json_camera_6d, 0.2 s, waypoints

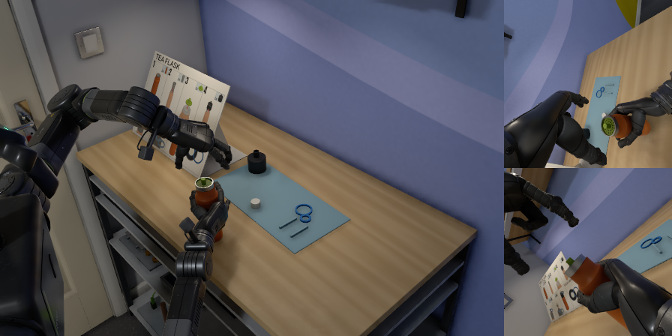R -136 70 1295, -48 -50 72, 86 -41 29, 25, tips 25 39 122, 20 100 125, 3 59 122, -15 66 123, -31 111 98. L -118 -10 1202, 7 56 83, -100 5 6, 96, tips 15 10 123, 24 -105 125, 6 -105 125, -10 -40 66, -21 -39 59. Base. Camera 900, -6 -82 -57
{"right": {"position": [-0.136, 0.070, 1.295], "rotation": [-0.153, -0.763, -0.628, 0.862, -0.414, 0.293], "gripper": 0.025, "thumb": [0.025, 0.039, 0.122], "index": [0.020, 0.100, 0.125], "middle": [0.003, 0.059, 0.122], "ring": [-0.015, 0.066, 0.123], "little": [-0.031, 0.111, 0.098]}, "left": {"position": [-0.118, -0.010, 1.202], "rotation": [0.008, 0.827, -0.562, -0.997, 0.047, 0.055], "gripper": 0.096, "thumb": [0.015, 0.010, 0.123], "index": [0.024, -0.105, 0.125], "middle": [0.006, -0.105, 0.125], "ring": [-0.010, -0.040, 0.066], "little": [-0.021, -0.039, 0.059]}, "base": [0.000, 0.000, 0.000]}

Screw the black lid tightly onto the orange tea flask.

{"right": {"position": [-0.136, 0.070, 1.295], "rotation": [-0.152, -0.763, -0.628, 0.862, -0.414, 0.294], "gripper": 0.010, "thumb": [0.023, 0.069, 0.109], "index": [0.021, 0.097, 0.126], "middle": [0.004, 0.050, 0.119], "ring": [-0.013, 0.057, 0.121], "little": [-0.031, 0.111, 0.098]}, "left": {"position": [-0.106, -0.019, 1.232], "rotation": [0.110, 0.798, -0.592, -0.993, 0.120, -0.023], "gripper": 0.081, "thumb": [0.015, 0.001, 0.124], "index": [0.024, -0.093, 0.126], "middle": [0.006, -0.093, 0.125], "ring": [-0.010, -0.040, 0.066], "little": [-0.021, -0.039, 0.059]}, "base": [0.000, 0.000, 0.000]}
